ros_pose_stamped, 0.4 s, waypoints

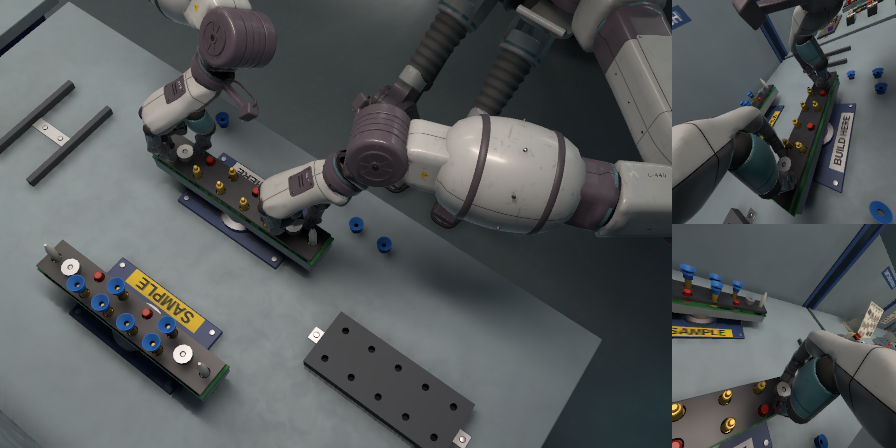R 753 -142 103, 0 -1 -100, 76 -65 0, 12, tips 21 35 153, 24 80 154, 9 55 79. L 743 87 102, 1 0 -100, -76 65 -1, 12, tips 23 -36 153, 24 -80 154, 9 -56 78. Base. Camera 1088 429 1058, -36 -27 -89, -63 78 2
right_pose: {position: {x: 0.7533, y: -0.1417, z: 0.1030}, orientation: {x: 0.908, y: 0.419, z: -0.004, w: 0.004}}
right_gripper: {position: 0.0123}
right_thumb: {thumb_x: 0.0208, thumb_y: 0.0351, thumb_z: 0.1531}
right_index: {index_x: 0.0239, index_y: 0.0803, index_z: 0.1542}
right_middle: {middle_x: 0.0088, middle_y: 0.0553, middle_z: 0.0787}
left_pose: {position: {x: 0.7426, y: 0.0874, z: 0.1015}, orientation: {x: -0.418, y: 0.909, z: -0.001, w: 0.006}}
left_gripper: {position: 0.0118}
left_thumb: {thumb_x: 0.0232, thumb_y: -0.0358, thumb_z: 0.1530}
left_index: {index_x: 0.0242, index_y: -0.0803, index_z: 0.1544}
left_middle: {middle_x: 0.0087, middle_y: -0.0557, middle_z: 0.0784}
base: {forward: 0.0000, left: 0.0000, turn_left: 0.000}

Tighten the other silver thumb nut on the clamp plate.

right_pose: {position: {x: 0.7526, y: -0.1426, z: 0.1018}, orientation: {x: 0.727, y: 0.687, z: -0.004, w: 0.001}}
right_gripper: {position: 0.0126}
right_thumb: {thumb_x: 0.0210, thumb_y: 0.0352, thumb_z: 0.1521}
right_index: {index_x: 0.0239, index_y: 0.0798, index_z: 0.1540}
right_middle: {middle_x: 0.0088, middle_y: 0.0554, middle_z: 0.0786}
left_pose: {position: {x: 0.7423, y: 0.0858, z: 0.1008}, orientation: {x: -0.686, y: 0.728, z: 0.000, w: 0.008}}
left_gripper: {position: 0.0136}
left_thumb: {thumb_x: 0.0235, thumb_y: -0.0353, thumb_z: 0.1531}
left_index: {index_x: 0.0233, index_y: -0.0821, index_z: 0.1544}
left_middle: {middle_x: 0.0087, middle_y: -0.0557, middle_z: 0.0783}
base: {forward: 0.0000, left: 0.0001, turn_left: 0.000}
